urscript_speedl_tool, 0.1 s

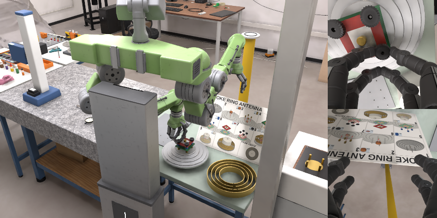R 353 795 1580, 0 100 0, -88 0 47, 100, tips 18 -58 146, 18 58 147, -18 58 147, -18 -58 147. L 46 1016 1422, 0 100 1, -80 0 -60, 17, tips 19 16 145, 18 -17 145, -18 -6 145, -18 3 145. Base. Camera 1139, -1 50 86, 100 2 0

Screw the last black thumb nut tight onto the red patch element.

speedl(in_tool([0.000, 0.000, 0.000, 0.00, 0.00, 0.00]), a=5) # right
rq_move(52) # right
set_thumb([0.000, 0.000, 0.000]) # right
set_index([0.000, 0.000, 0.000]) # right
set_middle([0.000, 0.000, 0.000]) # right
set_ring([0.000, 0.000, 0.000]) # right
speedl(in_tool([0.003, -0.004, -0.001, -0.02, 0.03, 0.35]), a=5) # left
rq_move(251) # left
set_thumb([0.000, 0.000, 0.000]) # left
set_index([0.000, 0.000, 0.000]) # left
set_middle([0.000, 0.000, 0.000]) # left
set_ring([0.000, 0.000, 0.000]) # left
set_base([0.000, 0.000, 0.00])
